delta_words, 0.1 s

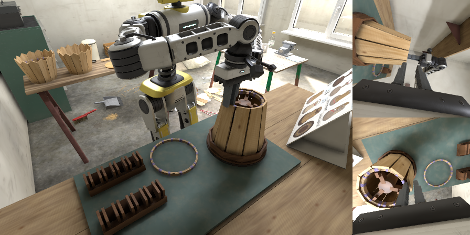R 158 339 540, -3 100 -2, -84 -3 -55, 14. L 278 335 731, -35 0 -94, 0 -100 0, 26. Base. Camera 568, -1 59 81, 100 1 0

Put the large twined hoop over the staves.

R right 6 away 3 L right 0 B500500500
